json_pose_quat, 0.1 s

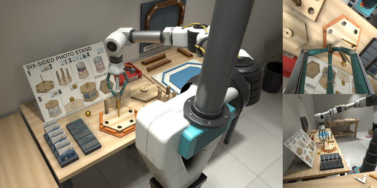R 599 -209 106, -3 1 -100, 2 100 1, 12, tips 0 -12 199, 11 6 199, -10 7 198. Camera -220 324 937, 59 -49 -64, -62 -78 3
{"arm": {"position": [0.599, -0.209, 0.106], "rotation": [0.014, -0.012, -1.000, -0.004], "gripper": 0.012, "thumb": [0.000, -0.012, 0.199], "index": [0.011, 0.006, 0.199], "middle": [-0.010, 0.007, 0.198]}}

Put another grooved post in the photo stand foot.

{"arm": {"position": [0.599, -0.210, 0.106], "gripper": 0.000, "thumb": [0.000, -0.008, 0.198], "index": [0.005, 0.003, 0.197], "middle": [-0.007, 0.005, 0.198]}}
